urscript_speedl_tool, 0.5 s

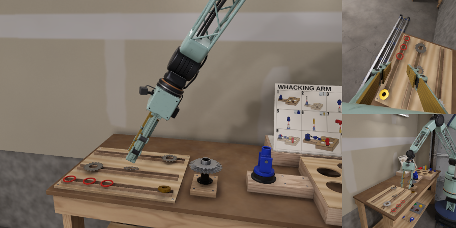R -122 381 876, -49 87 -2, -3 1 100, 61. Base. Camera 519, 0 27 96, 100 -1 0

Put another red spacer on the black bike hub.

speedl(in_tool([0.106, -0.001, 0.169, 0.02, -0.01, -0.04]), a=5)
rq_move(167)
set_base([0.000, 0.000, 0.000])
